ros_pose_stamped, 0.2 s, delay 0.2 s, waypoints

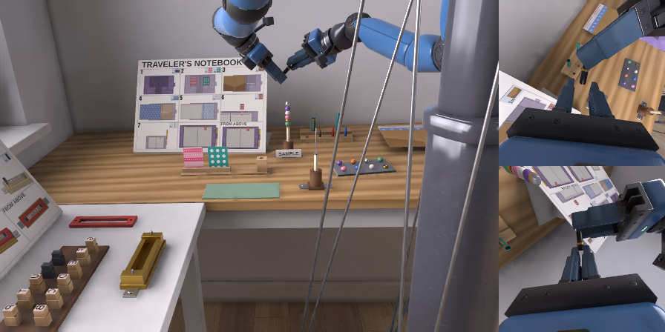R 580 -178 259, 82 33 -46, 15 66 74, 9. L 592 -134 224, -15 -65 -75, -96 27 -3, 30. Base. Camera -484 621 495, 79 -47 -39, -53 -85 -5
right_pose: {position: {x: 0.5798, y: -0.1783, z: 0.2585}, orientation: {x: 0.253, y: 0.817, z: 0.327, w: 0.402}}
right_gripper: {position: 0.0090}
left_pose: {position: {x: 0.5919, y: -0.1341, z: 0.2241}, orientation: {x: 0.562, y: -0.748, z: 0.227, w: 0.272}}
left_gripper: {position: 0.0295}
base: {forward: 0.0000, left: 0.0000, turn_left: 0.000}

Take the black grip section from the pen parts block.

right_pose: {position: {x: 0.5845, y: -0.1670, z: 0.2505}, orientation: {x: 0.254, y: 0.816, z: 0.329, w: 0.402}}
right_gripper: {position: 0.0005}
left_pose: {position: {x: 0.5913, y: -0.1345, z: 0.2240}, orientation: {x: 0.567, y: -0.745, z: 0.224, w: 0.271}}
base: {forward: 0.0004, left: 0.0000, turn_left: 0.001}
